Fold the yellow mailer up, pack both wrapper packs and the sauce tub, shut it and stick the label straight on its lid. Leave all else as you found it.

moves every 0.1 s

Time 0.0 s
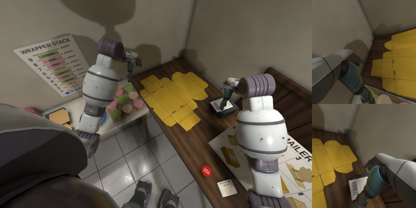C557 R593643351500600500534500594119t521487652i530630654m506630655e600646229 L466639397500600499466499406119t521513652i530370654m506370654e418647288

hold
R500500501
R500500502 L499500500 B499501499
R499500503 B499501498
R499499504500499500500 L498500501500499500500 B498502496
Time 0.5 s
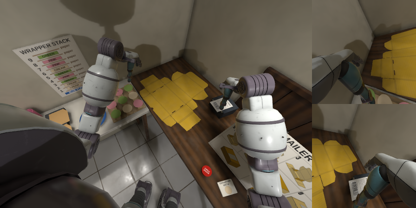C557 R593643352500600500534500594119t521487652i530630654m506630655e599646229 L466639397500600499466499406119t521513652i530370654m506370654e418647288

R499499505 L497500501 B497502495
R500500506500499500500 L497500502500499500500 B496503494
R498501507500499500500 L496500501500499500500 B496504493
R498500508500498500500 L496500501500498500500 B495505492
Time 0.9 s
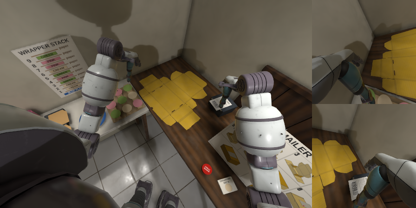C557 R592643355500600500532500595119t521487652i530630654m506630655e600645232 L465639397500600499468499405119t521513652i530370654m506370654e417647289

R497500510500498500500 L495500502500498500500 B494505491
R497500511500498500500 L495500502500498500500 B493506490
R498500512500498500500 L494499502500498500500 B493506489
R498500513500497500500 L494500502500497500500 B493507488
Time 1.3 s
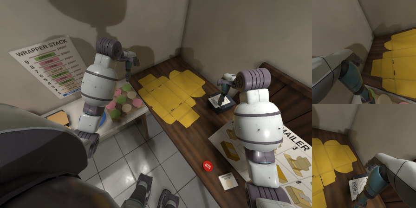C557 R591643359500600500529500596119t521487652i530630654m506630655e600644236 L463639398500600499471499404119t521513652i530370654m506370654e417647289

R497500514501497500500 L493500503500497500500 B492507487
R496500515501497500500 L493500503500497500500 B491508485
R496500516500497500500 L492500502500497500500 B490509484
R496499517500497500500 L492500501500497500500 B490509484
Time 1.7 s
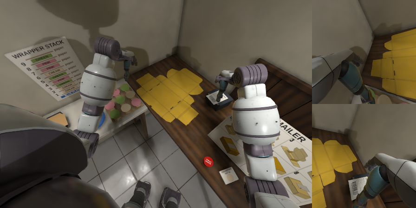C557 R590643366500600500525500597119t521487652i530630654m506630655e599643241 L460639399500600499475499403119t521513652i530370654m506370654e417647289

R495499518500497500500 L491500502500497500500 B490510484
R494501518500497500500 L491500503500496500500 B490510483
R494500519501496500500 L491500503500496500500 B489510481
R494500520501496500500 L491500503500496500500 B488510481
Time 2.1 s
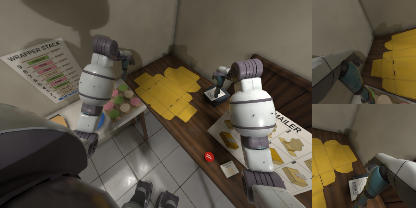C557 R588643373500600500520500598119t521487652i530630654m506630655e599641247 L456639400500600498480498402119t521513652i530370654m506370654e416647288

R494499520501496500500 L490500502501496500500 B488511480
R493499521500496500500 L490499502501496500500 B487512480
R492501521500496500500 L489501502500496500500 B487512479
R491500522500496500500 L488500503500496500500 B487512479
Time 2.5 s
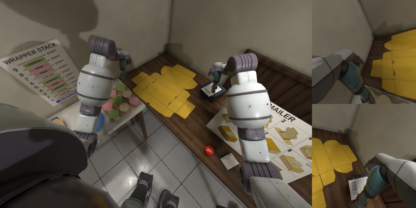C557 R585643382500600500514500599119t521487652i530630654m506630655e598639255 L452639401500600499486499401119t521513652i530370654m506370654e416647288

R491500522501496500500 L488500502500496500500 B487512479
R491500522501496500500 L489500502500496500500 B487512478
R491501522500496500500 L489501502500496500500 B486513478
R491499522500495500500 L488500502500496500500 B486513477
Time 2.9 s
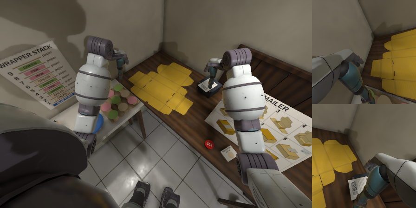C557 R581643391500600500509500600119t521487652i530630654m506630655e595636262 L447639402500600499491499400119t521513652i530370654m506370654e415647287

R489499522501495500500 L488500502500495500500 B486513478
R489499522501496500500 L488500501500495500500 B486513477
R489501522500496501500 L489500501500496500500 B486513478
R490500522500496500500 L488500501500496500500 B486513477
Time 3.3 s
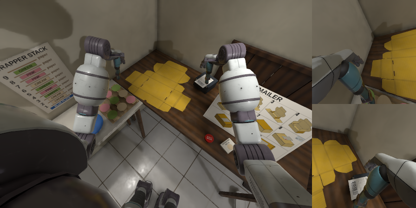C557 R577643400499600499502501600119t521487652i530630654m506630655e593632270 L443639403500600499497499400119t521513652i530370654m506370654e414647287

R488500521501495500500 L488500501500495500500 B487512478
R488500521501495500500 L488501500500495501500 B487512477
R488500521501496500500 L489500500500496501500 B487512478
R488500521500496500500 L489500500500496500500 B486513478
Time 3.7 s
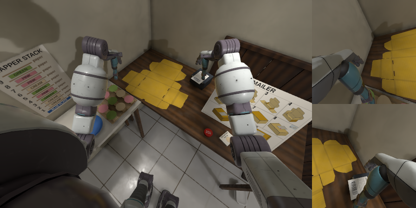C557 R572643408500600500496500600119t521487652i530630654m506630655e590628277 L438639403500600499504499400119t521513652i530370654m506370654e413647286

R488500520500496500500 L489500501500496500500 B487512479
R487499519500496500500 L488500500500496500500 B487512479
R487500518501496500500 L489500500500496500500 B487512480
R489500518501496500500 L490500500500496500500 B487512480
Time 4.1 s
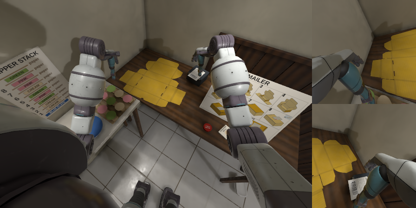C557 R567643416500600500490500600119t521487652i530630654m506630655e587624283 L434639403500600499510499400119t521513652i530370654m506370654e412647285

R488500517501496500500 L490500499500496500500 B488511480
R488499517501496500500 L490499499500496500500 B489510481
R489500516500497500500 L491500499500496500500 B489510482
R489501515500497501500 L492501500500497500500 B489510483
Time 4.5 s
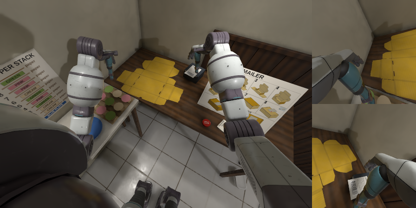C557 R563643422500600500485500599119t521487652i530630654m506630655e583620289 L430639402500600499515499401119t521513652i530370654m506370654e412647285

R488500514500497501500 L491501499500497500500 B490509483
R489500513501497500500 L491500499500497500500 B491509484
R490500512501497500500 L492499499500497500500 B491508485
R491500512500497500500 L494500500500497501500 B491508486
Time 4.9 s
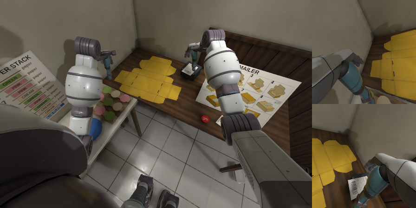C557 R558643428499600500481500598119t521487652i530630654m506630655e580616293 L427639402500600499519499402119t521513652i530370654m506370654e411647284

R491500511500497500500 L493500499 B492507487
R492500509 L494500499500498500500 B493507488
R492500508500498500500 L494500499500498500500 B493506490
R493500508 L496501499500498500500 B494505491
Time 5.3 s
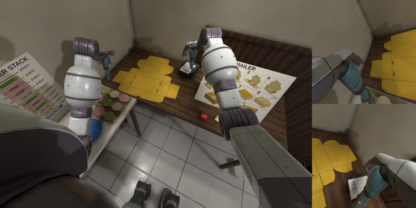C557 R555643431499600500477500597119t521487652i530630654m506630655e578613297 L424639402500600499522499402119t521513652i530370654m506370654e411647284

R494500507501498500500 L496500499500498500500 B495505491
R495500506 L496500499 B495504492
R496500506500499500500 L497500500500499500500 B496504493
R496499505500499500500 L497500500500499500500 B497503495
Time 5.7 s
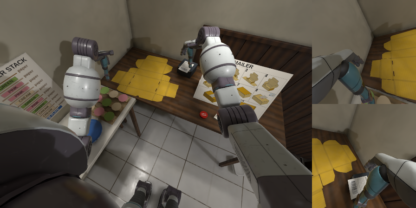C557 R553643434499600500476500597119t521487652i530630654m506630655e576611299 L423639401500600499524499403119t521513652i530370654m506370654e410647283

R497500503 L498500500 B497503496
R498502502500499500500 L499500500500499500500 B498502497
R499501501
L500499500
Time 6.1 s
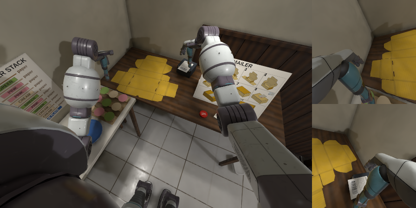C557 R552642435499600500475500597119t521487652i530630654m506630655e575610300 L422639401500600499525499403119t521513652i530370654m506370654e411647283

hold
hold
hold
hold
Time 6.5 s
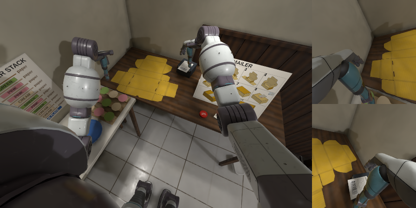C557 R552643435499600500475500597119t521487652i530630654m506630655e575610300 L422639401500600499525499403119t521513652i530370654m506370654e411647283

hold
hold
R490500492498507500500t500502501i500498501m500498500 L502500503502506500500t500498501i500502501m500502500
R479500485495515500500t500505501i500494501m500494500 L504501506505512500500t500495501i500506501m500506500
